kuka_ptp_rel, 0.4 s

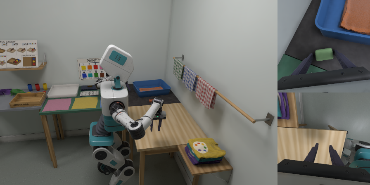R joints 125 74 -107 128 -68 91 -31, 330 -271 132, 1 14 -99, -100 9 0, 47. L joints 123 126 -104 91 74 -78 -8, 243 734 21, 38 19 -90, 45 -89 0, 95. Torso joints 244. Base. Camera -34 -1416 1024, 18 88 -44, 98 -18 2

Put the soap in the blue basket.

L: GRIP(87.4)
